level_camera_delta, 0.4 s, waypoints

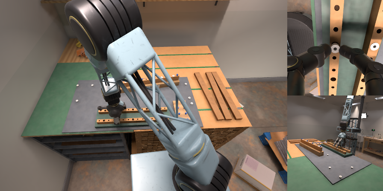R -170 843 447, -1 100 0, -4 0 100, 12, tips 0 -19 176, 30 111 168, 0 17 179, -30 111 168. Camera 938, 0 80 60, 100 0 0

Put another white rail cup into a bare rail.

R501507500500500500488t500505498i500500500m500493498r500500500
